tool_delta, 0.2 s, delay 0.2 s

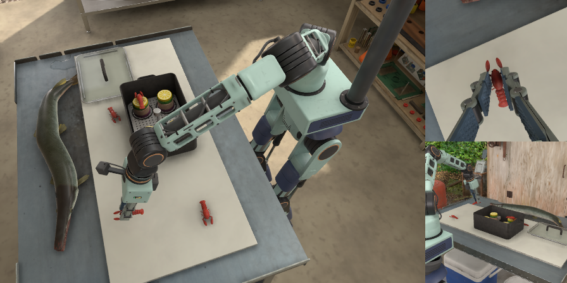R -224 857 398, -34 94 -8, -19 1 98, 19. Base. Camera 957, 1 81 59, 100 -1 0

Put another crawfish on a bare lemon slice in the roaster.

R485585457488500531499 B500500500
